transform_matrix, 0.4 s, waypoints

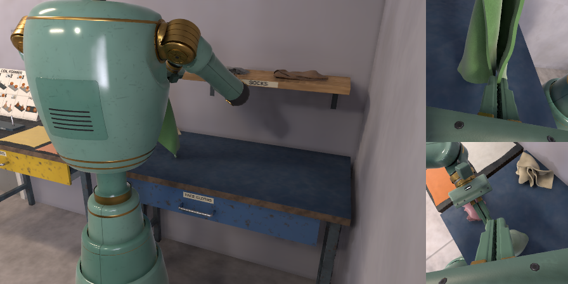R 423 -37 1096, 34 52 -78, 81 -58 -2, 3. L 416 34 930, -30 -83 -47, -94 34 0, 3. Base. Camera -892 -528 1390, 91 18 -36, 20 -98 2
right matrix: 0.469 0.813 0.344 0.423 0.630 -0.581 0.516 -0.037 0.619 -0.025 -0.785 1.096; gripper: 0.003
left matrix: -0.156 -0.941 -0.299 0.416 -0.444 0.337 -0.830 0.034 0.882 0.003 -0.471 0.930; gripper: 0.003
base: 0.000 0.000 0.000

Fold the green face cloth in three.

right matrix: 0.642 0.663 0.386 0.421 0.543 -0.748 0.381 -0.047 0.541 -0.035 -0.840 1.095; gripper: 0.000
left matrix: -0.169 -0.953 -0.253 0.414 -0.550 0.304 -0.778 0.044 0.818 0.008 -0.575 0.945; gripper: 0.000
